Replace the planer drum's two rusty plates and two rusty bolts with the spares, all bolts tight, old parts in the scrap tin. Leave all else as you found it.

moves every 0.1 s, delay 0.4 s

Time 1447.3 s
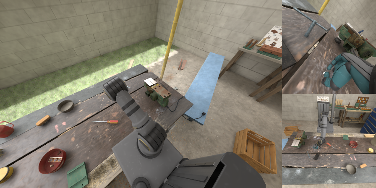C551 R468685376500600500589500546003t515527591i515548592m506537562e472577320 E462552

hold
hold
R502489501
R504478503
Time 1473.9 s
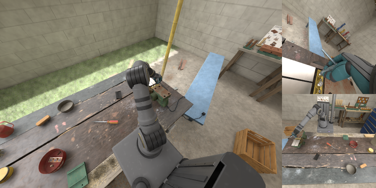C551 R535645402509600501598491516002t513533604i520550606m505545604e497564325 E462552

Rt500508498i499491497m500500501
hold
R500500500t500507498i499493498
Rt501503499i499498499
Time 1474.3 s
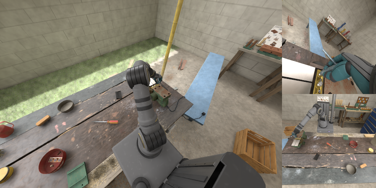C551 R535645401508600504598492516002t513533604i520550606m505546604e497563324 E462552

Rt501500499i499501500m500500499
Rt501499500i499502500m500501499
Rt500498500i499502500m500503500
Rt500497500i499502500m500504500
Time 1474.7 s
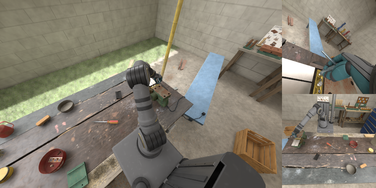C551 R535645401507600504598492516002t512533604i521549606m505546605e497563324 E462552

Rt500494500i500504500m500507501
Rt500490500i500509499m500510500
Rt500491500i500507499
Ri500503499m500506500
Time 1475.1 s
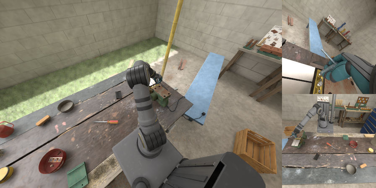C551 R535645401507600504598492516006t513531604i520552606m505547604e497563324 E462552

hold
Rt500498500i500499500
R500499500t500497500i500501500m500503500
R501489501499500502500t500492500i500507500m500508500
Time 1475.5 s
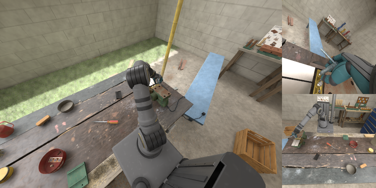C551 R535645401507600504598492516023t513522604i520560605m505557604e497563324 E462552

R502478503498500505500t500487500i500513500m500513500
R503470505497500506500t500488500
R503469505497500507500
R502477504497500505500
R501486502
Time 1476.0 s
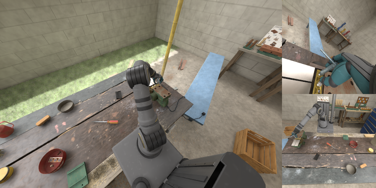C551 R535644401507600503598493516033t513517604i520562605m505563605e497563324 E462552

hold
hold
hold
hold
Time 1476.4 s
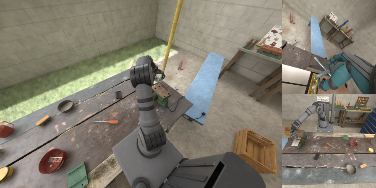C551 R536636403500600500599500516052t513507604i520572605m505571605e501561323 E462552

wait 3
R499499502500479500500
R498498503500457500500
R497495502500438500500
R496493500500431500500
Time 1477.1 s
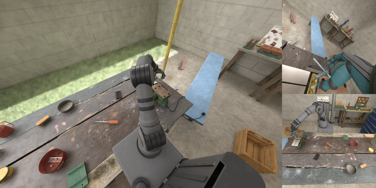C551 R536635403500600500599500516052t513506604i520572605m505571605e501561323 E462552

R496492499501432500500
R497491499501436501500
R499491499501440500500
R501490499502442500500
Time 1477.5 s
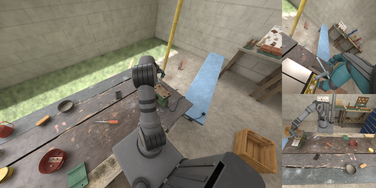C551 R536635403499600499589501546052t513506604i520572605m505571605e504556318 E462552

R501490499502443500500
R501490500502439501500e556510494
R501490500502434501500
R501491501502429502500
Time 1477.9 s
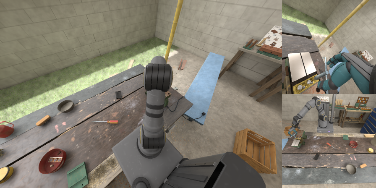C551 R534633403499600498540503592052t513506604i520572605m505571605e515551309 E462552

R501492500502428503500
R501498500502443503500
R502505499501464503500
R501512500501482502500
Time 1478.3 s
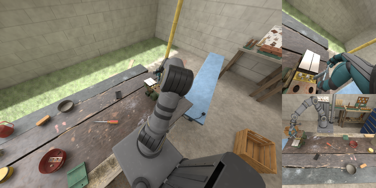C551 R535631402502600497479503598052t513506604i520572605m505571605e530553308 E462552

R500516500500495501500
R498514501500517501500
R498509501500543500500
R498504501500563500500
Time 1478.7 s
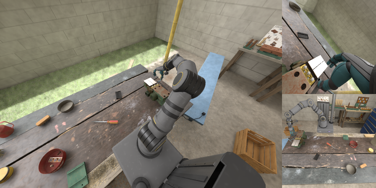C551 R535630402501600500425501567052t513506604i520572605m505571605e543562313 E462552

R499502501500572499500
R500500501500572499500
R500498502501566499500
R499496503503561500500
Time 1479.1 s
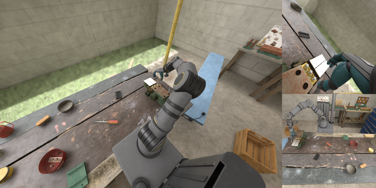C551 R535635402500600499431500573052t513506604i520572605m505571605e543562313 E462552

R499495504503559500500
R500495504502561499500
R501495504502565498500
R503495504501572497500
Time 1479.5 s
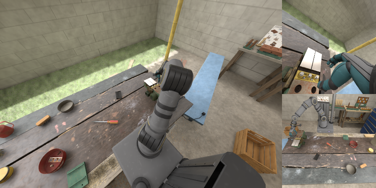C551 R535636402500600497497503600052t513506604i520572605m505571605e526552309 E462552

R503495504501578496500e457531536
R503495503501583496500e467542545
R502496502500585496500
R501498501500586497500
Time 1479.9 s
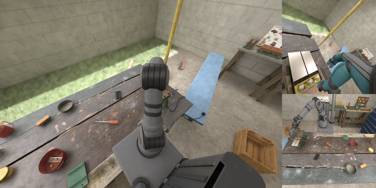C551 R534636403497600497556504583052t513506604i520572605m505571605e509552312 E462552

R500500499499583498500
R498502498499563499500
R497502498498535500500
R497500499498495500500
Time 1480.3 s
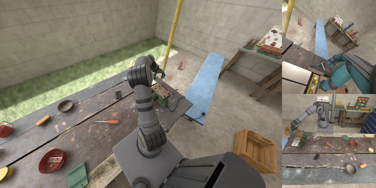C551 R536635404498600500599502515052t513506604i520572605m505571605e498562324 E462552

R498497500499460500500
R498494500500435500500
R497492499500421500500
R496491498500416500500
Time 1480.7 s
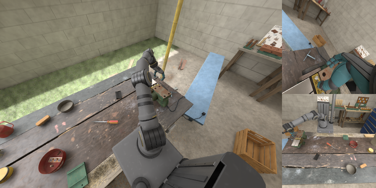C551 R536635404500600501584501446052t513506604i520572605m505571605e501580338 E462552

R495490497500414500500
R494490497500418500500
R495491497501423500500
R497492498501430500500
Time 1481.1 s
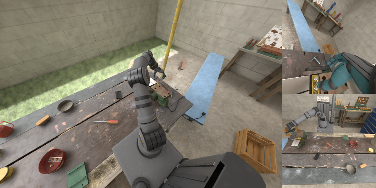C551 R537633404499600500600501492052t513506604i520572605m505571605e497568328 E462552

R499493499502435499500
R500494499502439499500
R501495499502440499500
R501495500502437500500
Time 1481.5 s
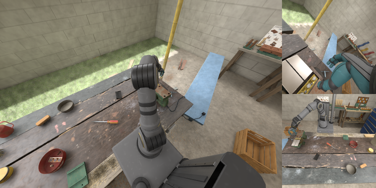C551 R535631403498600498571503570052t513506604i520572605m505571605e505553313 E462552

R501496500502432501500
R501496501502426503500e555524517
R501496501502420503500
R502496500502416504500
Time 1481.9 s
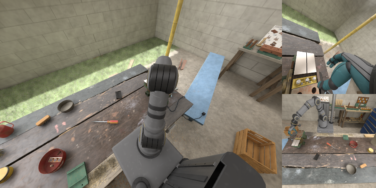C551 R534630402500600497514503599052t513506604i520572605m505571605e518550308 E462552

R504498499502417503500
R505503498501436503500
R504509498
R502514498
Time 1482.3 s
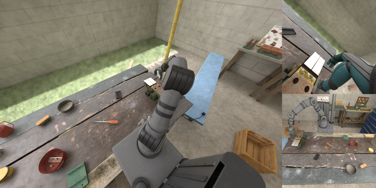C551 R534630402502600497444503583052t513506604i520572605m505571605e533556312 E462552

R500517499
R499514500
R499509500500499500500
hold
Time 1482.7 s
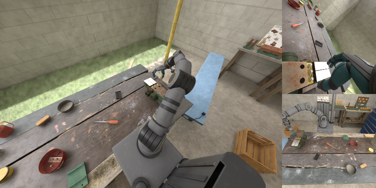C551 R535630402500600500403500525052t513506604i520572605m505571605e542570324 E462552

hold
hold
hold
hold
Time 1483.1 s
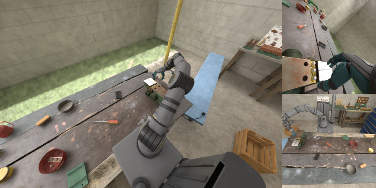C551 R535635402500600500402500520052t513506604i520572605m505571605e543573326 E462552

hold
hold
Ri500501500
Rt500496501i499505501m499489497
Rt500490501i496511501m499473483
Rt500486500i494513500m500467468
Rt500487498i494512498m501476465
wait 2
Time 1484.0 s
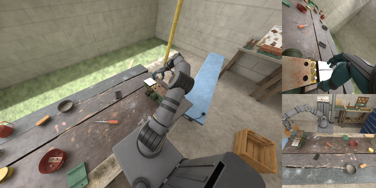C551 R535635402500600500402500519053t512504605i519575605m505566603e543573326 E462552

Rm500499495
Rm500500496
R493500499497500501500t500510501i500495501
R482501495493500502500t500515501i500489501
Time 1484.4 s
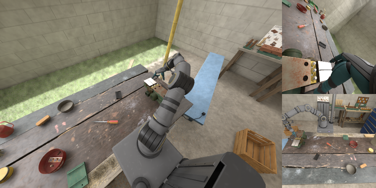C551 R535635402500600500402500519059t512491604i513588604m505537567e543573326 E462552

R467502491487500504500t500515501i500489501
R453502487482500505500t500512500i500488500
R444503485479500506500t500513500i500487500
R438503484476500507500t500514500i500487500
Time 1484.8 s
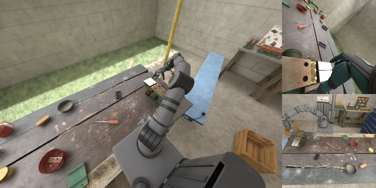C551 R535635401499600499402500519055t513494604i513586605m505537563e543573326 E462552

R436504484475499507500t500513500i500487500
R435504486475499507500t500509500i500488500
R436504485476498507500i500492500
R437505483476498507500t500502499i500496499m500500499
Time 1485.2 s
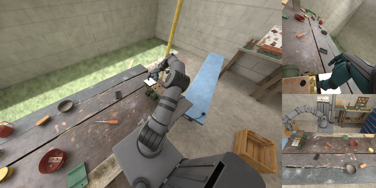C551 R521636397495598481402498519030t512511605i513570605m505537563e540573328 E462552

R443504481478498507500t501500500i500499500m499500500
R452504482481498506500t500499500m499500500
R466503486486499504500t500503500i500496500m500500499
R480501491t500501500i500499500m501500500
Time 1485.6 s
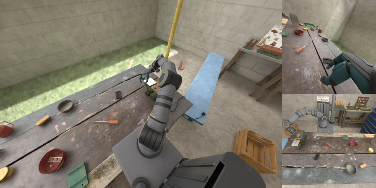C551 R502637391488589457402496519013t512521605i513558605m505537563e534577333 E462552

Rt500502500i500499500
Rt500506499i500495499m500500499
Rt500501500i499500500m500500501
Rt500504499i500496499m499500500
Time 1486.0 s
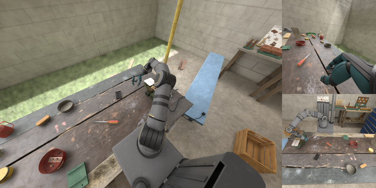C551 R488638386485579440402495518011t513522604i513556605m505537562e529581337 E462552

R500500500t500499501i500501501m500500501
Rt500502500i500498500 B496500500
Rt501506499i501494499m500500498 B485500500
Rt500499500i500501500m500500501 B469500501
B455500501
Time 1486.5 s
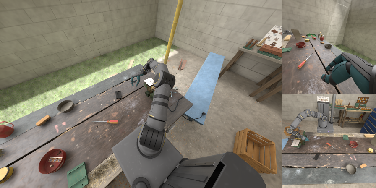C551 R486637385484577438402494518006t513526604i513553605m505536562e528581337 E462552

Rm500500501 B445500501
B441500501
B444500501
B452500501
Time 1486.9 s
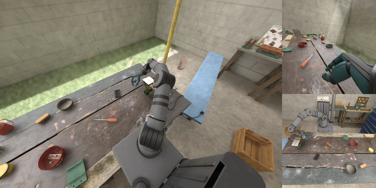C552 R487638384485577438402495518003t513528604i513551605m505536562e528581338 E462552

B464500500
B479500500
B493497500
B500489500
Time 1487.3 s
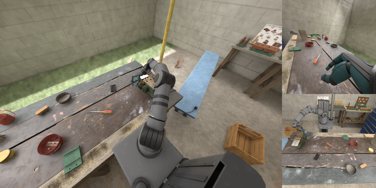C551 R486637385484577439402494518008t513525604i513554605m505536562e526581340 E462552

B501478500
B501467500
B500457500
B500449500
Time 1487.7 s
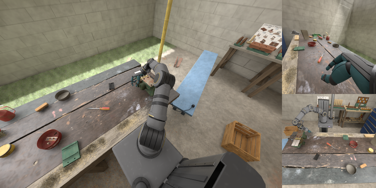C551 R486637385484577439402495518008t513525604i513554605m505536562e528581338 E462552

B500441500
B500435500
B500431500
B500429500
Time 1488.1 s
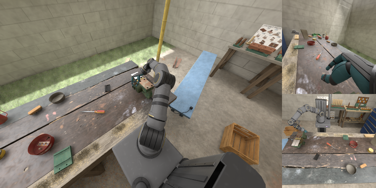C551 R486637385484577439402495518008t513525604i513554605m505536562e527581336 E462552

B500429500
B500430500
B500433500
B500438500
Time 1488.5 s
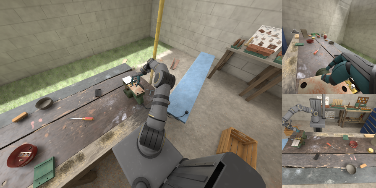C551 R486637385484577438402494518008t513525604i513554605m505536562e526581335 E462552

B500445500
B500453501
B500462501
B500473500
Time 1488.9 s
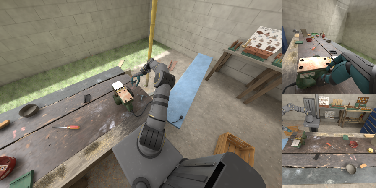C551 R486638385484577438402494518008t513525604i513554605m505536562e526581335 E462552

B500484499
hold
hold
hold
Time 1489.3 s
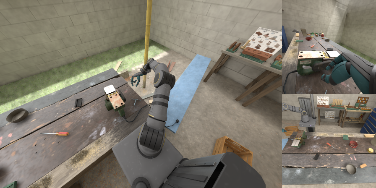C551 R486638385484577438402494518008t513525604i513554605m505536562e527581336 E462552

hold
hold
R500513500
R501528500
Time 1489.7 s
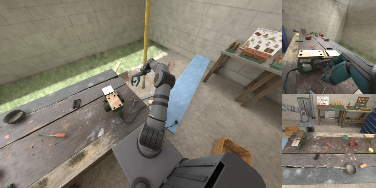C551 R486637385484577438402494518008t513525604i513554605m505536562e529581338 E462552

R501547499
R502558499
R501559499
R501555500
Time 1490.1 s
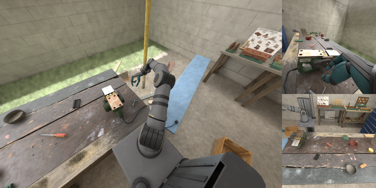C551 R486639385484577439402494518008t513525604i513554605m505536562e528581338 E462552

R500549500
R500545500
R500541500
R500536499
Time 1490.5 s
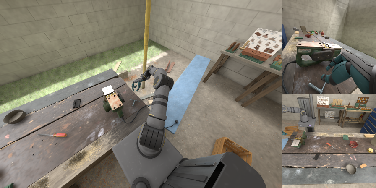C551 R487655385484577438402494518008t513525604i513554605m505536562e529588341 E462552

R500525500
hold
R500506500
hold
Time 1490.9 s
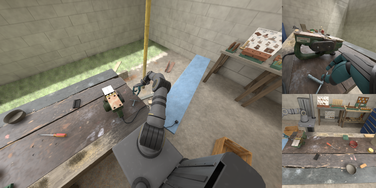C551 R487669385484577438402494518008t513525604i513554605m505536562e528597343 E462552

hold
hold
hold
hold
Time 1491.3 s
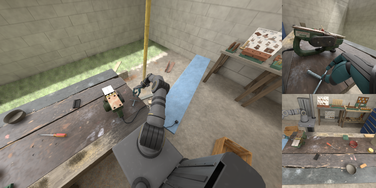C551 R487674385484577438402494518008t513525604i513554605m505536562e528602344 E462552

hold
R495510492499501496500
R491520485499502492500
R488527480498503490500
R489527479498503491500
R492525481
R495521484
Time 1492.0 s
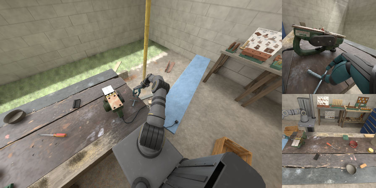C551 R486675384485577438402496519008t513525604i513554605m505536562e528602344 E462552

R497514489
R498508494500500499500
hold
Rt500503500i500498500
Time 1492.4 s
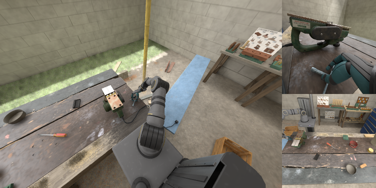C551 R484683378490577437402505521008t513525604i513554605m505536562e527599344 E462552

Rt500505500i500497500
hold
Rt500504500i500496500
Rt500504500i500496500
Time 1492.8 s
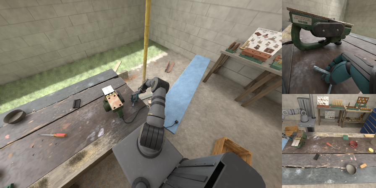C551 R483686376491577437402506521008t513525604i513554605m505536562e527599344 E462552

Rt500504500i500496500
Rt500501500i500499500
Rt500505498i500495498m500500499
Rt501509496i501490496m500500497
Rt501512495i502488495
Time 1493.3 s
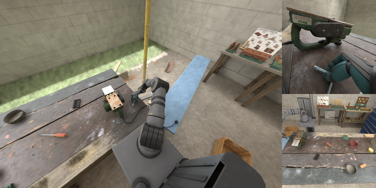C551 R483686376491577437402506521001t513530605i513551606m505536562e527599344 E462552

Rt501511496i502489496m500500497
Rm500500497
hold
Rm500500497
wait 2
R501489500m500500498
R501477500
R500464500t501509497i501491497m500500498
R500457501t501505499i501495499m500501498
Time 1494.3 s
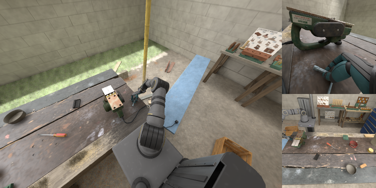C551 R483686376491577437402506521000t513531604i514549605m505537556e527599344 E462552

R500454501m500501499
R500453502t501506498i501494498
R500452503t501508497i501492497
R500452504t501509497i501491497
